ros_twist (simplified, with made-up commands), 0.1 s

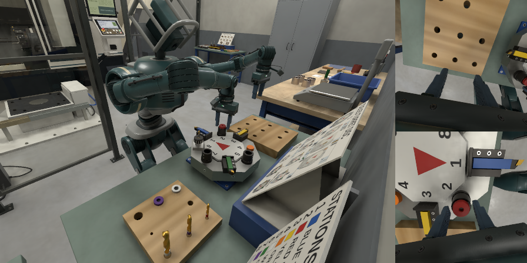R 333 94 936, 0 0 -100, -99 -12 0, 47. L 387 337 1037, -1 0 -100, -13 -99 0, 53. Base. Camera 687 -593 1350, -51 69 -51, 79 61 4

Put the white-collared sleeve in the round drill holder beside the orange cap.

right_twist: {linear: {x: 0.001, y: 0.000, z: 0.059}, angular: {x: 0.00, y: 0.00, z: 0.00}}
right_gripper: {position: 0.047}
left_twist: {linear: {x: 0.000, y: 0.000, z: 0.000}, angular: {x: 0.00, y: 0.00, z: 0.00}}
left_gripper: {position: 0.053}
cmd_vel: {linear: {x: 0.000, y: 0.000}, angular: {z: 0.00}}
